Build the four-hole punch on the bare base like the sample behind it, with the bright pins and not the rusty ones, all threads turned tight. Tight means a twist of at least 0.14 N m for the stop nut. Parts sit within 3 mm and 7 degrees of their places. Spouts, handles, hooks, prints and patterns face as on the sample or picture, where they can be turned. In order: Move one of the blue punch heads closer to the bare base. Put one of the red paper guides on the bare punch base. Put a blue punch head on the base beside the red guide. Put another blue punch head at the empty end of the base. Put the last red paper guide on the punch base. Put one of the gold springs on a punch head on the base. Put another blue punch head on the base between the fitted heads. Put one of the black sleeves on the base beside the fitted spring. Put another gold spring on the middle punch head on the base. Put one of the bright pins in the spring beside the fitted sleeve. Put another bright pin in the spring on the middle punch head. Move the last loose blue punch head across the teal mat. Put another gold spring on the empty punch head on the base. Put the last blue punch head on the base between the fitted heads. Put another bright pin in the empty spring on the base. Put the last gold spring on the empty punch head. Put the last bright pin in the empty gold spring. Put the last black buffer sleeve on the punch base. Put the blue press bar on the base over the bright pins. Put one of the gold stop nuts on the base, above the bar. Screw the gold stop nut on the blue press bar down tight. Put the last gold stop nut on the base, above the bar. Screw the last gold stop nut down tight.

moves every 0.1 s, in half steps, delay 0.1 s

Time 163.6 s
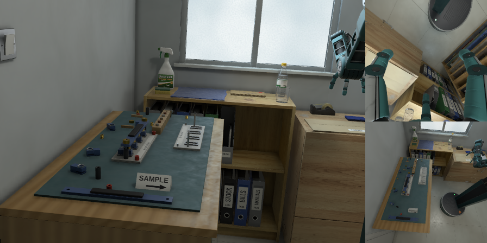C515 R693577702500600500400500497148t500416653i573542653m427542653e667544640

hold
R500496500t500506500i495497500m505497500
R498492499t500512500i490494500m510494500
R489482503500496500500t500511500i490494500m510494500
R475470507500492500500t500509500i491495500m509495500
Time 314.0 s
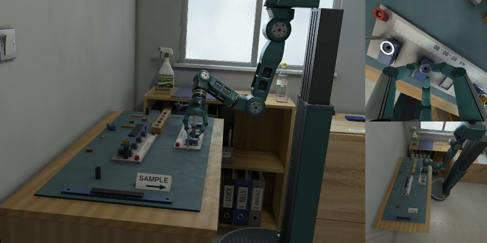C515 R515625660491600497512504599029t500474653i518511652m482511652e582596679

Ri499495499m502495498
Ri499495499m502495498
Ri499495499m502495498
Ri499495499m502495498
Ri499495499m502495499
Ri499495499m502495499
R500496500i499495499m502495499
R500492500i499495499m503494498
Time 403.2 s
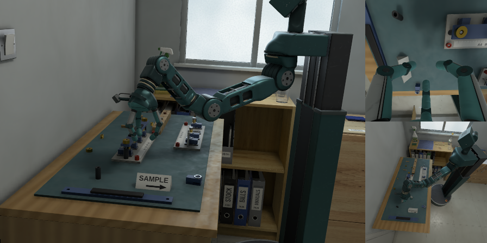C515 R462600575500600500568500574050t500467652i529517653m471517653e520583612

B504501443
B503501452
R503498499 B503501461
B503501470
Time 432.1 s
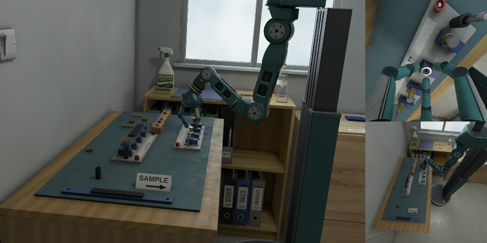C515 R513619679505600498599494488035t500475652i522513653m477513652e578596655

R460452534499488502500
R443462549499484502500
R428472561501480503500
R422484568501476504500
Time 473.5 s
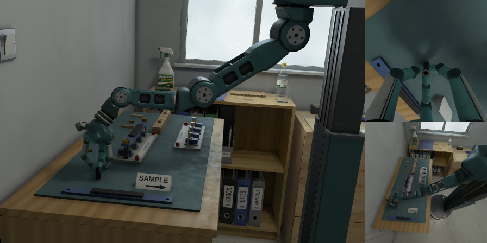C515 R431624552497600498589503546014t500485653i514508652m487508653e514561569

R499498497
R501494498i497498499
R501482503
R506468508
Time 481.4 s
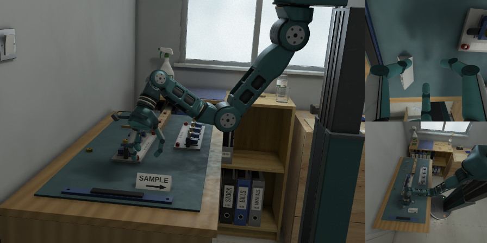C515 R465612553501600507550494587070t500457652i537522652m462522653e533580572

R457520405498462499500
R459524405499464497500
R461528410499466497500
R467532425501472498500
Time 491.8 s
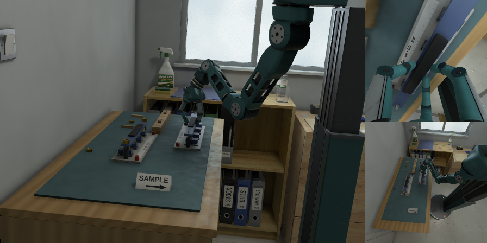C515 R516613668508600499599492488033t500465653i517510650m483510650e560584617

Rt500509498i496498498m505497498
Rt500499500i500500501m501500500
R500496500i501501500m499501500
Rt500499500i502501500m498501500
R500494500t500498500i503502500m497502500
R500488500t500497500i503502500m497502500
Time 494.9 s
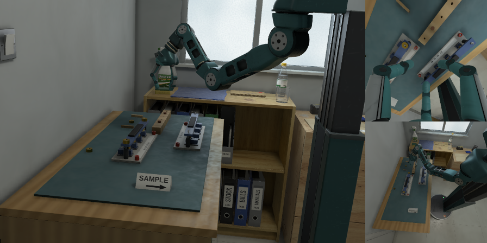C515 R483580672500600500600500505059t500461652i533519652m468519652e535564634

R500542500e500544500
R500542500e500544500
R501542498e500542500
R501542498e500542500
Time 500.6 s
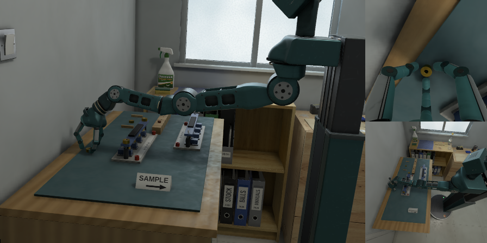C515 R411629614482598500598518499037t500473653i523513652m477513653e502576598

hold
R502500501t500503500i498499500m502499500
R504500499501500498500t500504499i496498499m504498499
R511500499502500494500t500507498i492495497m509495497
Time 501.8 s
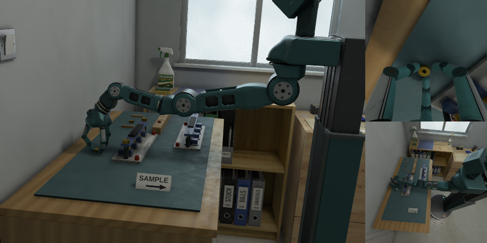C515 R420630614499600500600501499031t500475653i520512652m480512652e503577598

R500502500
hold
hold
hold
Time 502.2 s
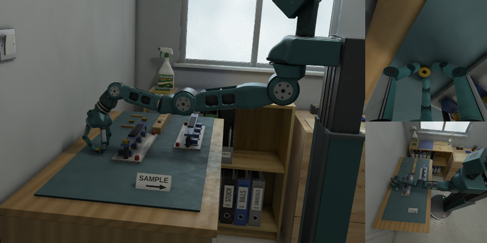C515 R420630614500600500600500499031t500476653i520512652m480512652e502576598

hold
hold
R497500497
R495500496
R495500496
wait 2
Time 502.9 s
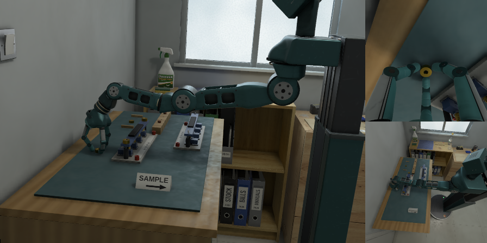C515 R420630613500600500600500499031t500476653i520512652m480512652e502574598

hold
Rt500505500i496498500m504498500
hold
Rt500506500m504498500
Rt500505500i496498500m504498500
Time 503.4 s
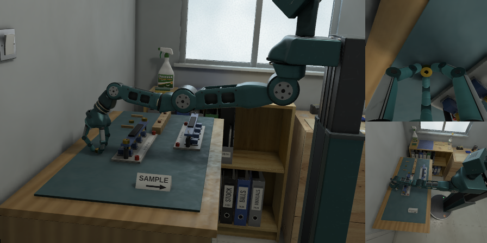C515 R420630613499600500600501499024t500481653i518510653m483510653e502574598

Rt500501500i501500500m502499500
Rt500504498i496497498m504498498
R500498500m504498497
R500494500t500505498i494497498m505497498
R501482503
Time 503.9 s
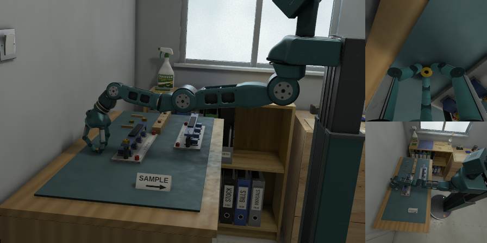C515 R420629613500600500600500499022t500482653i517510652m484509652e502573598

R506468506
R517456518500502500500
R533452534500504500500
R550452549501508498500
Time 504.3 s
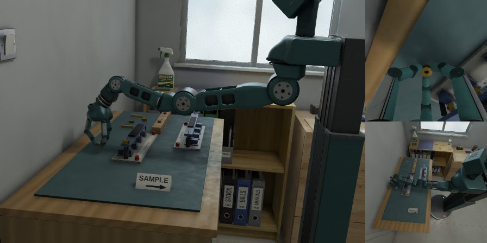C515 R423621617499600500600501498022t500482653i517510653m484509653e504578600

R561456559501510498500
R569456568500510500500
R573458569498510499500
R573460569499512497500
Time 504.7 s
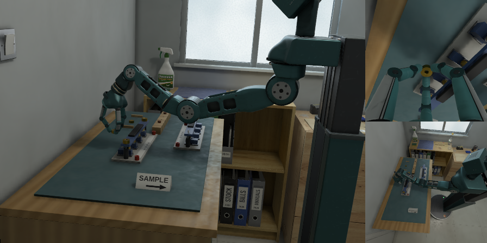C515 R437612631499600500600501490022t500482653i517510653m484509653e509587608

R574462571501512498500
R575470570501512498500
R576480570499514497500
R578490573499516497500
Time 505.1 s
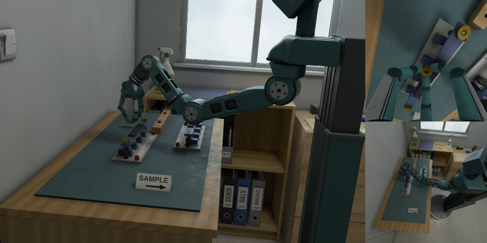C515 R454605646499600500598501480022t500482653i517510653m484509653e515590617

R578496573501514498500
R580502571501514498500
R581510569501516498500
R573516563500516500500
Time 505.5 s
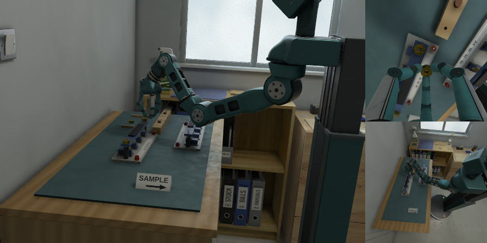C515 R471606661500600500595500469022t500482653i517510653m484509653e524595626

R563520553500512500500
R546518540501508498500
R526512523501506498500
R512506510
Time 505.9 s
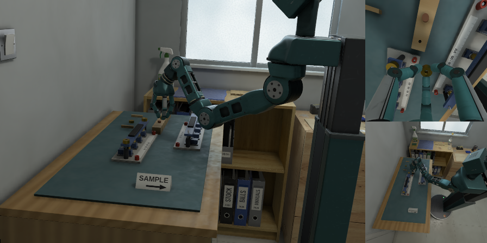C515 R481609670500600500593500463022t500482653i517510653m484509653e530599631

R503502503
hold
hold
R500494500
R500480500e500482500
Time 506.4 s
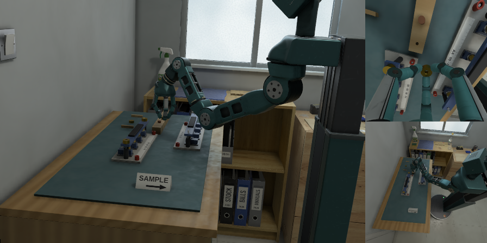C515 R482609670500600500593500462022t500482653i517510653m484509653e531599631

R500464500e500464500
R500454500e500454500
R501454498e500454500
R501460498m506498498e501458498
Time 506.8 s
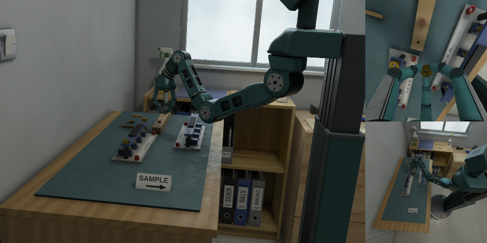C515 R482601670500600500593500462022t500482653i517510653m484509653e531590631

R500474500e502472501
hold
R500500500
Rm506498498
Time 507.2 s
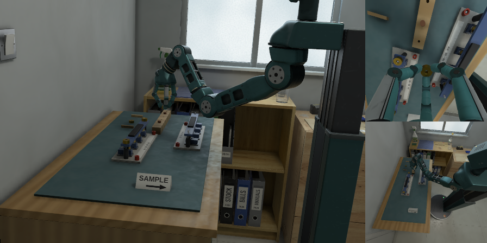C515 R482598670500600500593500462022t500482653i517510653m484509653e531587631

Rm506498498
Rm506498498
R500496500m506498497
R500492500
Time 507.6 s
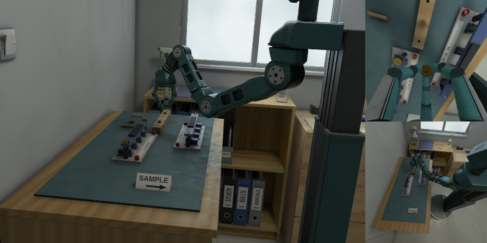C515 R482597670500600500593500462022t500482653i517510653m484509653e531586631

R505486506500498500500
R512478514501492503500m505498498
R524476531503482503500m505498498
R539480548506470506500m506498498
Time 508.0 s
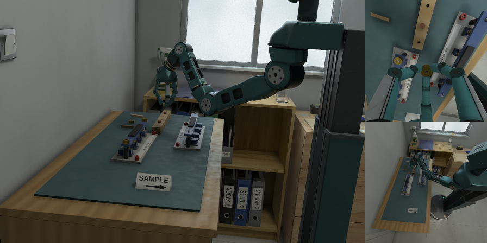C515 R484593674499600502595501469022t500482653i517510653m484509653e532584634

R554490563508460507500t500504499m506498498
R562500570511456506500m506498498
R566512569513454504500m506498498
R568520565516454503500m506498497
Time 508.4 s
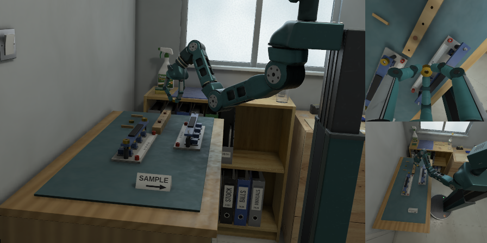C515 R496593688493599509600507500022t500481653i517510653m484509653e543583643

R568526563515456500500m506498497
R569532560515458498500m506498497
R567536555511460497500m505498498
R557538545504466493500m505499498
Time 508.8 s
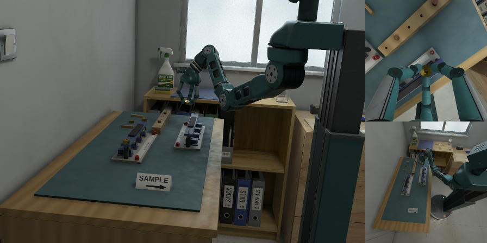C515 R511600701490598516595505532022t500481653i517510653m484509652e554583648

R542534534493474489500m505499498
R524530522480484485500m505498498
R511520512477492486500m506498498
R503510503484498491500m506498498
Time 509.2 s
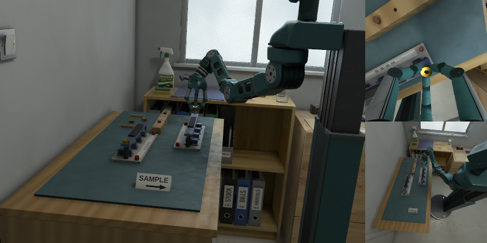C515 R517606706497600504590501544022t500482653i517510653m484509652e556573654

R500504500492500493500m506498498
Rm505498498
Rm505499498
Rm505499498
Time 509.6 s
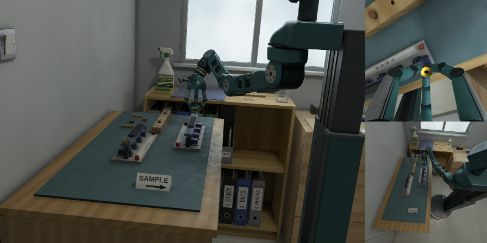C515 R518607706500600500590500544022t500482653i517510653m484509653e555570655

Rm506499498
Rm506498498
Rm506499498
Rm506499498
Rm506499498
Rm506499498
R500504500m506499498
R500508500m506499498
R501510498m506499498
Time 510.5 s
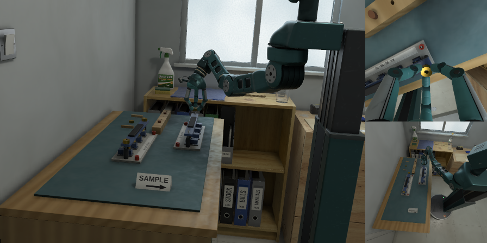C515 R518608706500600500590500544022t500482653i517510653m484509653e555570655

R501510498m506499498
R500510500m506499498
R500510500m506499498
R500508500m506499498
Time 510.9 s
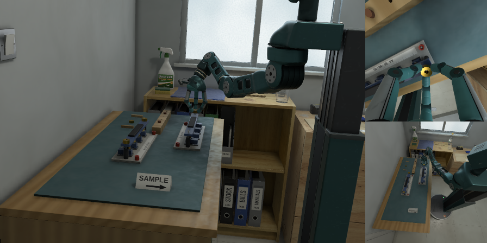C515 R518610706500600500590500544022t500482653i517510653m484509653e555571654

Rm505499498
Rm505499498
Rm505499498
Rm505499498
Rm505499498
Rm505499498
Rm505499498
Rm505499498
Rm505499498
R500502500498518499500t500507497i491495496m509497497
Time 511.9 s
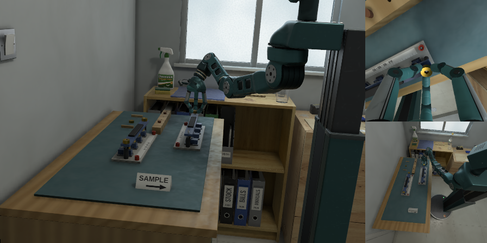C515 R518610706500600500590500544022t500482653i517510653m484509652e555572654

R500502500498552499500i490494495m510497496
R503504499500580500500m510497496
R501502498500590500500t500507497m510497496
R501502498500592500500i491495496m509497496
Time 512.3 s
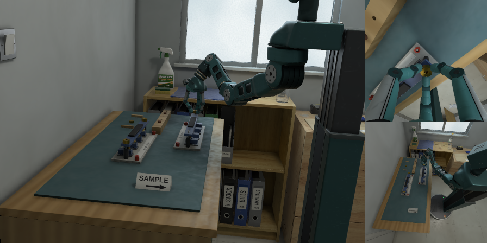C515 R518610706500600500600500496021t500482653i517510652m484509652e556582650

R501502498500592500500m509497496
R501502498500592500500m509497496
R501502498498592499500m509497496
R501502498501574498500m509497496
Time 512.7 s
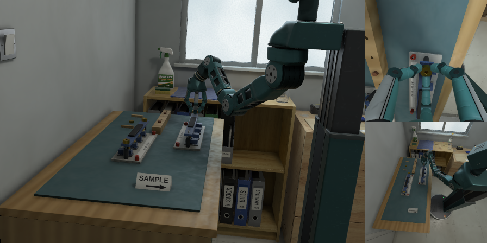C515 R518610706499600499576500434021t500482653i517510652m484509652e554589645

R501502498501538498500m509497496
Rm509497496
Rm509497496
Rm509497496
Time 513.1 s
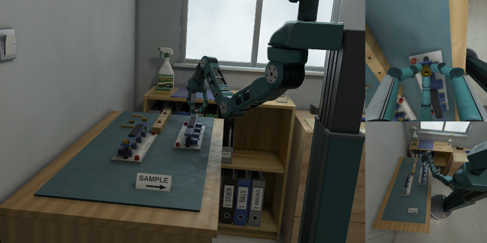C515 R517611706499600500564500423021t500482653i517510652m484509652e552590643

Rt500504498i495497498m505498498
R502500501t500501500i499500500m501500500
Rt500499500i501500500m499500500
Rt500498500i501501500m499501500
R500500500500484500500t500498500i502501500m498501500
R500500500500446500500t500498500i503502500m498501500
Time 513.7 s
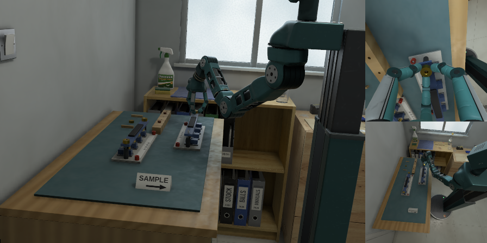C515 R518611706500600499565500424025t500479653i518510653m483510653e553590644

R500498500500416500500t500494500i505503500m495503500
R502498501499404502500t500495499i503502500
R500498500499402502500t500497499
R500500500501404503500
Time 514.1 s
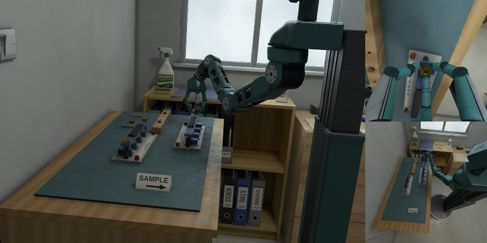C515 R518611706500600499597500474035t500474653i522513653m478513653e556584649

R499500502501404503500
R499498502500404500500
R500498500500422500500
R499500497499460502500
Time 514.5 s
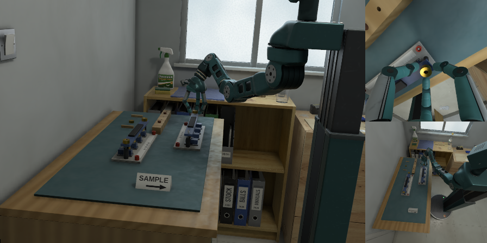C515 R518610706500600500591500543035t500474652i522513653m477513653e555570655

R500500500499488502500
hold
hold
R500502500t500505500i495497500m505497500
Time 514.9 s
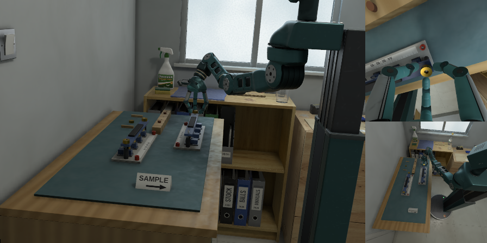C515 R518610706499600499585501552035t500474652i522513653m477513653e555568655

hold
R500502500t500505500i495497500m505497500
Rt500505500i496498500m505497500
Rt500502499i497498498m503498498
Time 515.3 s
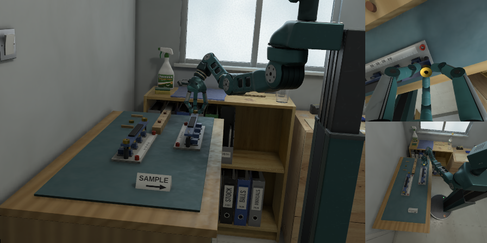C515 R518611706499600499585501552025t500479652i518510653m482510653e555568655

R500500500500506500500t500504497i493496496m506496496
R500500500501540498500t500506497i491495495m508495495
R500500500501576498500
R501498498500594500500
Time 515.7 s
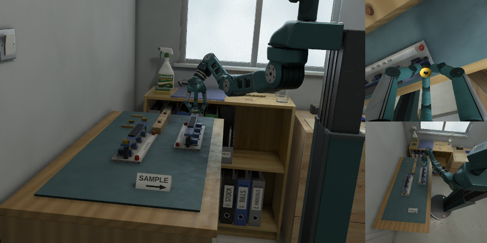C515 R518611706500600499594500534022t500480652i516509652m484509652e556576653

R501498498500596500500
R500498500500596500500t500507497i491495496m509495496
R500498500500598500500t500508496i490494495m510494495
R501498498500596500500
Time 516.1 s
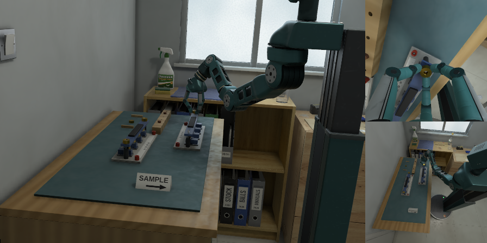C515 R518611706500600499596500473021t500480652i516509652m484509652e556585648

R501498498500590500500i489494495
R498498499501556498500m511493495
R500498500501522498500
hold
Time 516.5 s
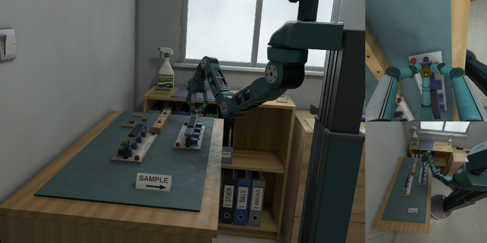C515 R518611706500600500563500423021t500481651i516509652m484509652e553590643

R500498500
Rt500505498i493496496m507495496
hold
hold
R500496500t500505498
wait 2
Rt500504499i494496498m505496498
R500494500500492500500t500501499i498499499m502499499
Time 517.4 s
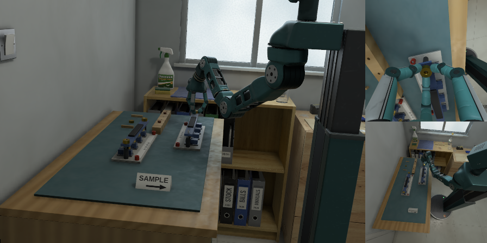C515 R518611706500600499563500422022t500481652i516509652m484509652e552590643

R500494500500460500500t500499500i501500500m499500500
R502498501500424500500m499501500
R503500499499408502500t500498500i501501500m498501500
R502500501499404502500t500497500i502501500m498501500
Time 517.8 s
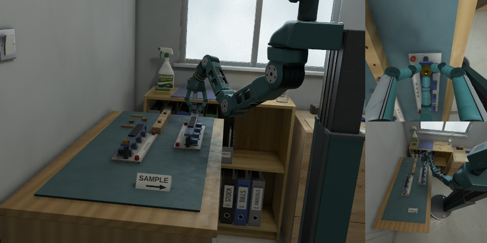C515 R518610706500600500587499451025t500479652i518510652m482510653e555587647

R500502500499404502500t500497500i503502500m498501500
R500500500499404502500i503502500m497502500
R500500500500404500500t500498500
R500498500502410501500i502501500m498501500
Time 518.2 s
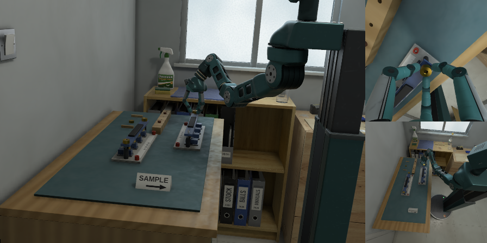C515 R518610706500600499598500520031t500476652i520512652m480512652e556575653

R498498499499442502500
Rt500499501
hold
hold
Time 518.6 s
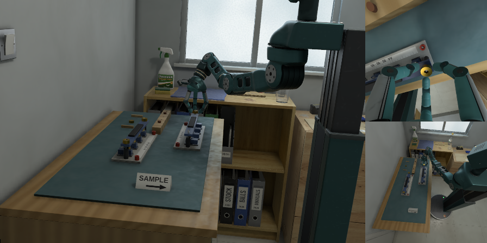C515 R518610706500600499585501552034t500474653i522513652m478513653e555568656

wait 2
R502502501
hold
R500502500
hold
